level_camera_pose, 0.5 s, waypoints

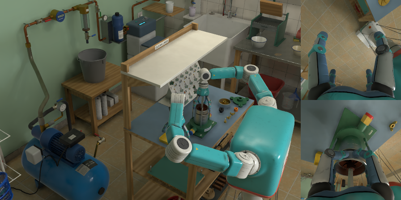R 342 1327 1970, -3 99 -17, 62 -12 -77, 68, tips 0 -15 119, 14 0 122, 0 66 124, -70 0 123. L 134 1174 1463, 0 100 0, 47 0 88, 126, tips 0 73 123, 73 0 123, 0 -73 123, -73 0 123. Base. Camera 1486, 0 55 84, 100 0 0
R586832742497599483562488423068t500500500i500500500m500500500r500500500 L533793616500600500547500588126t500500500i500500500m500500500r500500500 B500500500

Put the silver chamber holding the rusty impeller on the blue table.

R587797744497599483560489421053t500503499i478502486m499470502r531503504
